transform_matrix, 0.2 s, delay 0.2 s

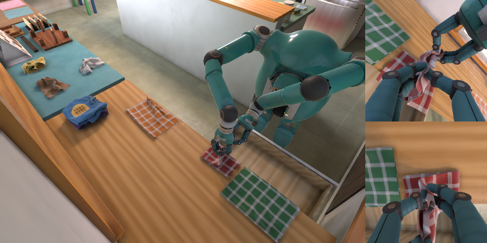R 561 -78 892, 14 6 -99, -9 -99 -7, 0, tips 0 -2 141, 12 9 145, -12 9 145. L 471 -64 902, 88 -4 -47, 26 -80 54, 0, tips 0 3 142, 12 -6 144, -12 -5 145. Base. Camera 1119 162 1761, -51 -43 -74, -65 76 0
right matrix: 0.986 -0.087 0.140 0.561 -0.096 -0.994 0.055 -0.078 0.134 -0.068 -0.989 0.892; gripper: 0.000; thumb: 0.000 -0.002 0.141; index: 0.012 0.009 0.145; middle: -0.012 0.009 0.145
left matrix: 0.397 0.257 0.881 0.471 0.600 -0.799 -0.038 -0.064 0.694 0.544 -0.472 0.902; gripper: 0.000; thumb: 0.000 0.003 0.142; index: 0.012 -0.006 0.144; middle: -0.012 -0.005 0.145
base: 0.000 0.000 0.000

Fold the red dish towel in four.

right matrix: 0.986 -0.094 0.134 0.561 -0.101 -0.994 0.042 -0.101 0.129 -0.055 -0.990 0.915; thumb: 0.000 0.017 0.130; index: 0.012 -0.010 0.136; middle: -0.012 -0.011 0.135
left matrix: 0.416 0.099 0.904 0.468 0.393 -0.916 -0.080 -0.087 0.820 0.388 -0.420 0.925; thumb: 0.000 -0.016 0.129; index: 0.012 0.011 0.135; middle: -0.012 0.013 0.135
